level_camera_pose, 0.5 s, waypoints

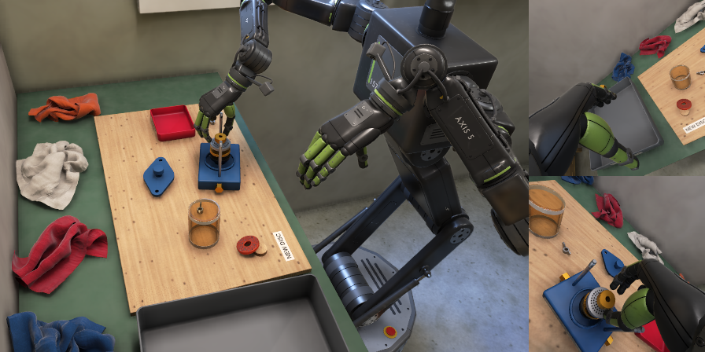R -53 791 1021, 0 100 -1, -88 0 -47, 34, tips 15 21 125, 24 70 125, 6 70 125, -10 40 66, -22 39 59. L 170 554 643, 0 100 0, 94 0 34, 96, tips 15 12 123, 21 -106 124, 4 -106 125, -13 -107 122, -28 -104 102. Base. Camera 926, 6 67 74, 100 -9 0
R487698505500600499412500453034t500500500i500500500m500500500r500500500l500500500 L542638411500600500594500534096t500500500i500500500m500500500r500500500l500500500 B500500500

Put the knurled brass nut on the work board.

R490698503500600499412500453032t500502500r500500501l501500500 L542639410
